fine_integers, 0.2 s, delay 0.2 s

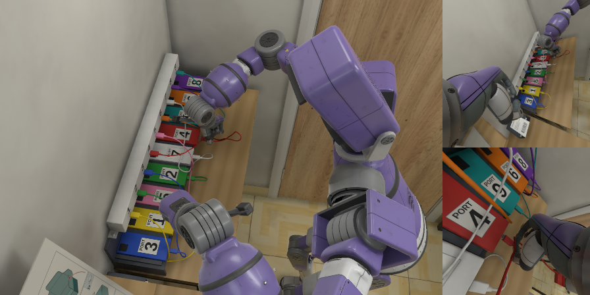R 431 -242 905, -18 28 -94, -10 -96 -26, 0, tips 18 38 107, 20 51 108, 7 45 63, -10 44 56. L 391 233 1265, 0 0 -100, -71 70 0, 5, tips 17 -32 106, 18 -62 108, 6 -43 74, -10 -41 66. Base. Camera 256 595 2078, 10 -57 -82, -98 -17 0
43079,-24238,90497,-28525,1091,2805,0,1760,3767,10680,2042,5101,10804,655,4471,6316,-1007,4355,5604,39128,23346,126489,12094,-28959,-3,502,1727,-3239,10589,1785,-6158,10804,626,-4324,7385,-1010,-4054,6629,0,0,0

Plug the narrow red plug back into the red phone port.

43235,-24212,91057,-28526,1097,2802,56,1839,4484,10262,2062,4487,10438,651,4467,6379,-1005,4358,5597,39136,23348,126484,12093,-28958,-3,507,1776,-3234,10668,1741,-6137,10746,618,-4335,7406,-1008,-4054,6638,17,-2,3
